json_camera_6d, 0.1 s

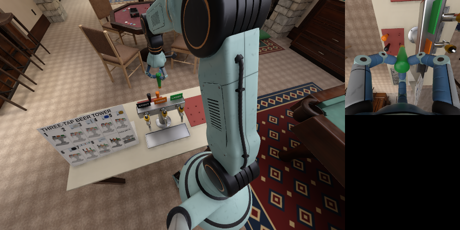R -79 -214 652, -1 52 85, -26 82 -50, 25, tips 0 -22 132, 18 10 131, -17 10 132. Base. Camera 788, 0 -53 -85
{"arm": {"position": [-0.079, -0.214, 0.652], "rotation": [0.967, 0.224, -0.122, -0.255, 0.825, -0.505], "gripper": 0.025, "thumb": [0.000, -0.022, 0.132], "index": [0.018, 0.010, 0.131], "middle": [-0.017, 0.010, 0.132]}, "base": [0.000, 0.000, 0.000]}

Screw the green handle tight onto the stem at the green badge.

{"arm": {"position": [-0.042, -0.196, 0.619], "rotation": [0.989, 0.127, -0.076, -0.148, 0.840, -0.522], "gripper": 0.010, "thumb": [0.000, -0.016, 0.129], "index": [0.009, 0.005, 0.126], "middle": [-0.008, 0.005, 0.127]}, "base": [0.000, 0.000, 0.000]}
